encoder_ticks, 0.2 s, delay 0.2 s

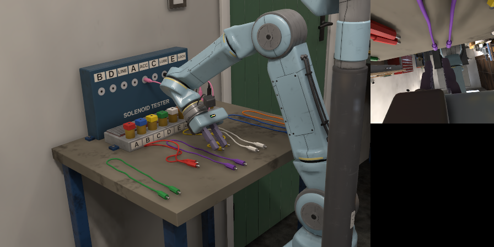R joints -4 13 5 111 -36 125 -33, 339 68 56, -71 4 -70, -5 -100 0, 19. Torso joints 295. Camera -374 836 504, 69 -64 -34, -70 -72 -5
2007,2202,2109,3311,1641,3468,1671,19,295

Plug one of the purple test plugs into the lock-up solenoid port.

1991,2189,2100,3418,1732,3324,1746,19,295
